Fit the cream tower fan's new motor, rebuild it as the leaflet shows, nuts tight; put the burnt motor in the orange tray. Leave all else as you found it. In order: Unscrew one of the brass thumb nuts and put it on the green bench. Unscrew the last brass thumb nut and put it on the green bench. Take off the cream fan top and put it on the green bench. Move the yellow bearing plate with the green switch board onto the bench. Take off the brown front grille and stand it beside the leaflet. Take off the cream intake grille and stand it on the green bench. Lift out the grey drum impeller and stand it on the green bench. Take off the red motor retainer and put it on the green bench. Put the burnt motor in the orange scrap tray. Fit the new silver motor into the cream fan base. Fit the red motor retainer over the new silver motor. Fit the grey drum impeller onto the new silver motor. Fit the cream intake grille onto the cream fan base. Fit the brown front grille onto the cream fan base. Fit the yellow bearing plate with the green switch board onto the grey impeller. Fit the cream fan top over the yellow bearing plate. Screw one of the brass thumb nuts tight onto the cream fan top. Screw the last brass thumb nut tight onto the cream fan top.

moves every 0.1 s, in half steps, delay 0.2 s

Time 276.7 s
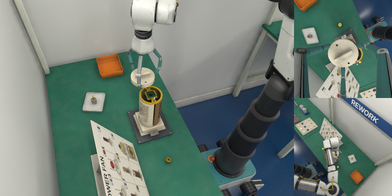C551 R496677420500600500576499435092t500449699i546527699m454527700e534608502

R461568546
R465594541
R463612540
R463620538
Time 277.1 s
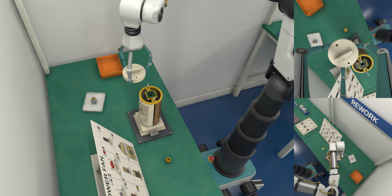C551 R486687431501600500576499435092t500449699i546527699m454527700e537609507

R463622538
R466624537e505538491
R465624539i481490498m518488498
R465622539
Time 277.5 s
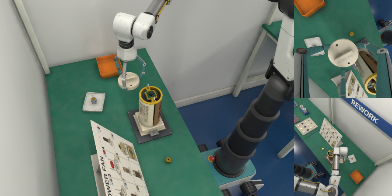C551 R480705437501600500576499435092t500449699i546527699m454527700e538615506

R464622536
R467622535
R476610526
R486596516
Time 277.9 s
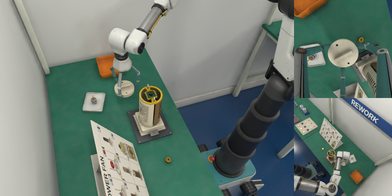C551 R473729444501600500576499435092t500449699i545527700m453527699e538624501

R495568507501500504500
R502546501
R503522499
hold
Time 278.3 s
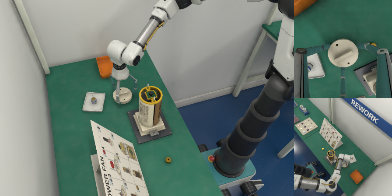C551 R471742446501600500576499436092t500449699i545527700m453526699e538629497

hold
Ri482489498m519490498
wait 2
Rt500507499i491495499m509494499
Rt500499500i499500500m500499500
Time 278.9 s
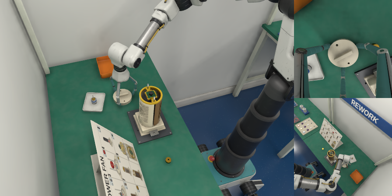C551 R471744446500600500576500435092t500449699i545527699m454527699e538631496

Ri501501500m499500500
Rt500499500i501501500m499501500
Rt500498500i501501500m498501500
Rt500498500i502501500m498501500
Rt500491500i507504500m493504500
Rt500491500
Ri505502500m496502500
hold
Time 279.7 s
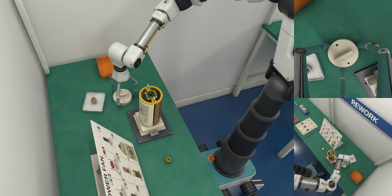C551 R471744446500600500576500435103t500443699i550530699m449529700e538631496

R503488499
R503470499
R506444496e496472518
R513418488
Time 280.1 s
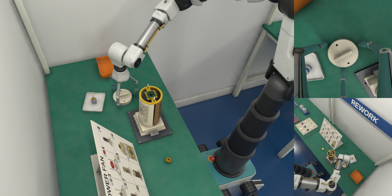C551 R471744446500600500576500435113t500437699i555532700m445531700e538631496

R523398476
R532388462
R539384454
R543382449
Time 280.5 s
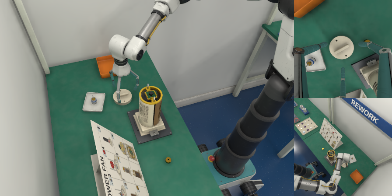C551 R473731444499600500576501435113t500437699i555532700m445531700e538625501

R544382447
R543382449e491458507
R543382449
R544382447
